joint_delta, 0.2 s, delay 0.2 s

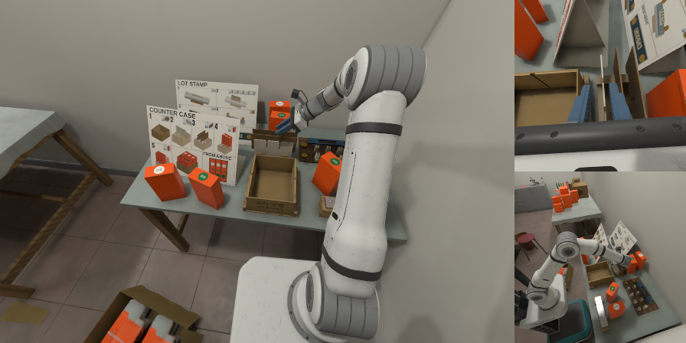R joints 4 38 93 54 62 -124, 649 120 218, 6 71 -70, 100 -5 3, 24. Torso joints 485. Base. Camera -1 156 750, 62 5 -78, 8 -100 0

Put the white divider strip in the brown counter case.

R484544460546518488500
